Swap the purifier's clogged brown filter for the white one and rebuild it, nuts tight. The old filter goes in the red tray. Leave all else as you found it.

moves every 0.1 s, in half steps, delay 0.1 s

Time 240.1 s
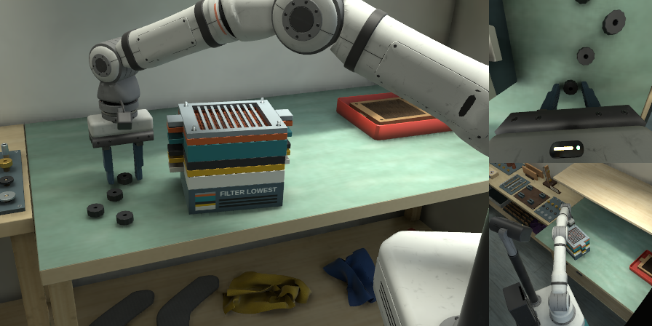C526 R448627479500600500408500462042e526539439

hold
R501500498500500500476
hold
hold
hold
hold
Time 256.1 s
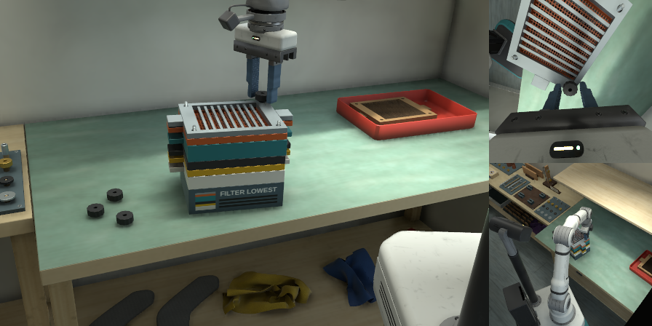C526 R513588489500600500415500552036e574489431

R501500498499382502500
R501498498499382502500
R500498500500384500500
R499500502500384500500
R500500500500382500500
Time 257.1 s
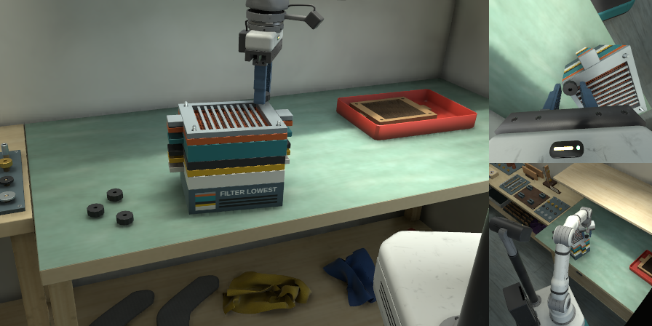C526 R513588489500600499497499400036e574489431

R500500500502382501500
R500500500500382500500
R500500500499382502500
R500500500499384502500
R500498500499384502500
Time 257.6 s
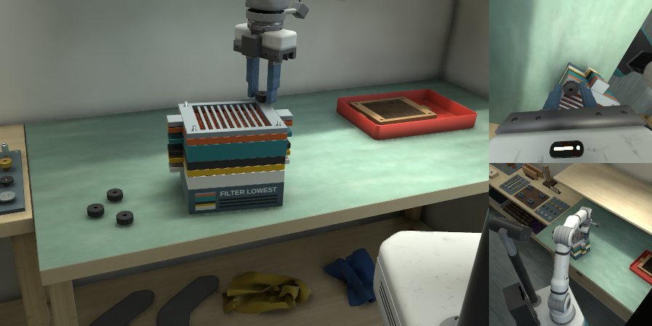C526 R513588489500600499585500447036e574489431

R500498500500382500500
R500500500502382501500
R500500500501382502500
R501500498499390502500
R500500500500428500500
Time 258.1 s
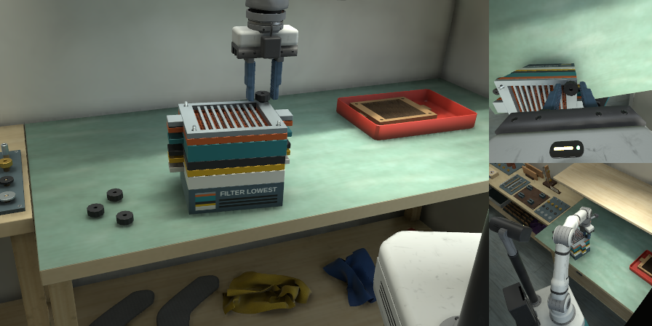C526 R513587489500600500590500545036e574489431

R500500500
hold
R500500500500500500482
R500500500
hold
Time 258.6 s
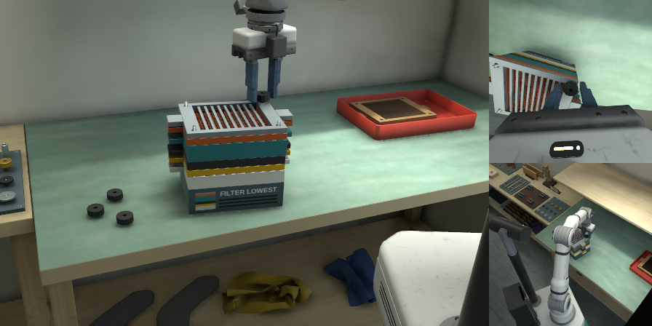C526 R513588489500600500583500556030e574489431

hold
hold
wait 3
R501498498500546500500
R501498498500592500500
R501498498500616500500
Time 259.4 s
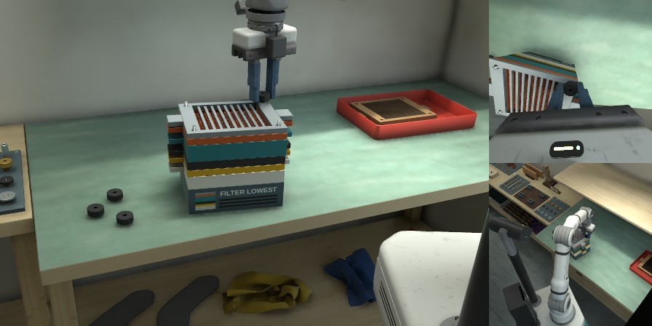C526 R513588489500600500593500538026e574489431

R501498498500620500500
R501498498500620500500
R499498498499620498500
R499498498499618498500
R499498498499618498500
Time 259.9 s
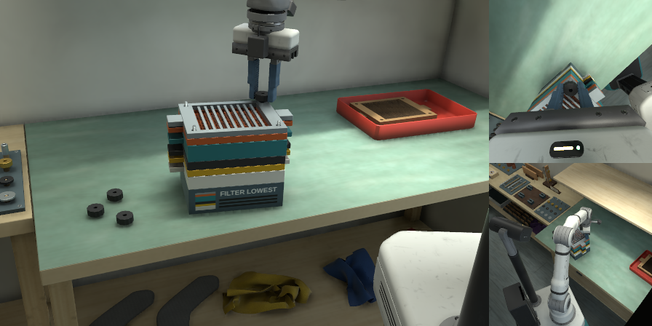C526 R513588489500600500580500439026e574489431

R498498499499620498500
R498498499499620498500
R498498499498620499500
R498500499500618500500
R498500499498618499500
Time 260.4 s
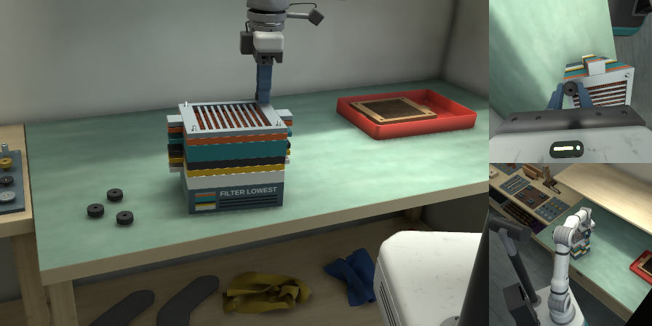C526 R513588489500600500488500401026e574489431

R498500499498620499500
R498500499498620499500
R498498499498620499500
R498498499498620499500
R498500501500618500500
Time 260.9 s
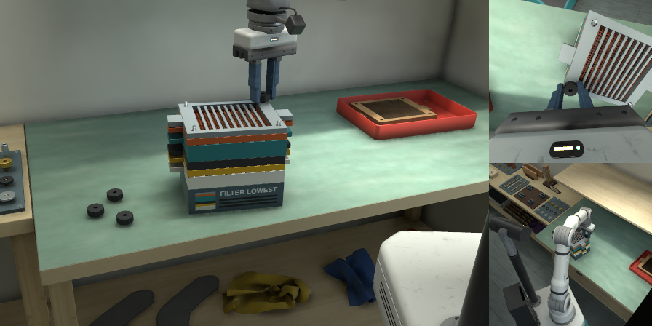C526 R513588489500600500408500461026e574489431

R499500502501618498500
R499500502501618498500
R499500502501618498500
R500498500501618498500
R500498500499618498500
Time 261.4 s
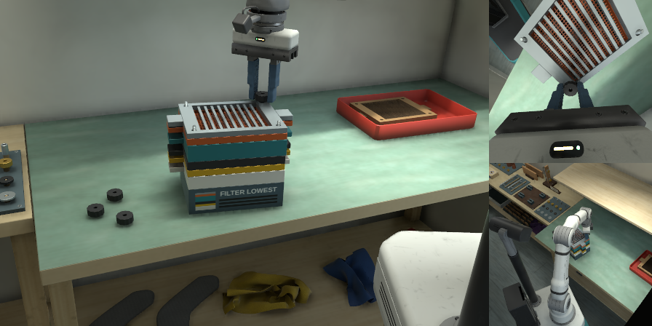C526 R513588489500600500420500560026e574489431

R500498500499618498500
R500500500499618498500
R500500500499618498500
R500500500499618498500
R500498500499610498510
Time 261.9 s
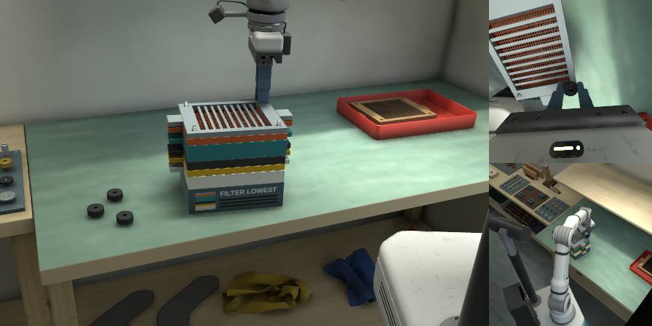C526 R513588489500600500511500599026e574489431

R500498500498572499509
hold
hold
R501500498500500500500
hold
